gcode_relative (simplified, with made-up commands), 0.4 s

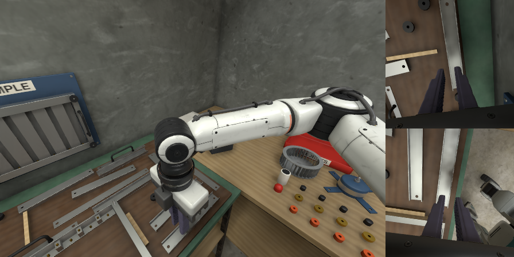R 366 -52 105, 0 0 -100, -87 -50 0, 19. L 523 574 105, 1 0 -100, 88 48 1, 20. Base. Camera 156 -25 512, 82 -24 -52, -28 -96 0

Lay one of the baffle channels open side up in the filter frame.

T1 G91 G1 X-1.8 Y0.5 Z-54.7 A0.2 B0.4 C0.1 S19.0
